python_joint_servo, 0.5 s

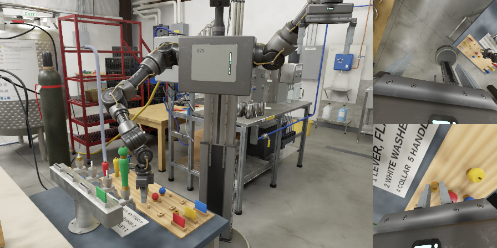R joints 54 26 -98 78 -58 -26 27, 450 -217 42, 0 0 -100, -95 -33 0, 21. L joints -29 147 38 89 -84 47 125, 493 397 671, 0 0 -100, 0 -100 0, 110. Torso joints 917. Base. Camera 1350 267 655, -92 -30 -26, -31 95 1
right.servo_j([0.947, 0.460, -1.707, 1.357, -1.018, -0.449, 0.473])
right.gripper.move(0.021)
left.servo_j([-0.503, 2.560, 0.668, 1.559, -1.464, 0.822, 2.188])
left.gripper.move(0.110)
torso.move(0.917)
base.move(0.000, 0.000, 0.000)

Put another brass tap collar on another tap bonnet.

right.servo_j([1.183, 0.543, -1.675, 1.487, -1.236, -0.300, 0.270])
right.gripper.move(0.000)
